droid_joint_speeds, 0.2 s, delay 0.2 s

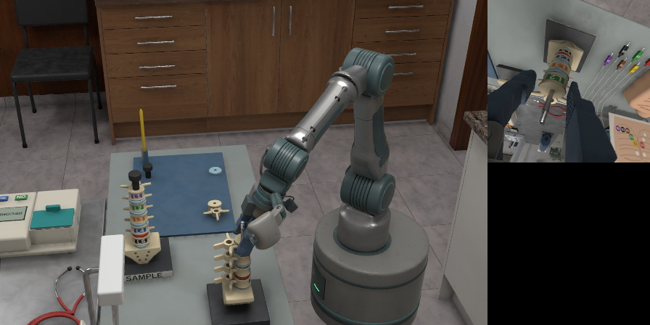R joints -47 7 99 -18 59 54, 439 337 1057, 37 0 -93, 0 100 0, 55. Torso joints 34. Base. Camera 614 1538 2044, -12 -84 -53, -99 14 0

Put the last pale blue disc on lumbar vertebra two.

[-0.07, -0.11, -0.19, 0.03, 0.30, -0.03, 0.39, 0.000, 0.000, 0.000, 0.00]
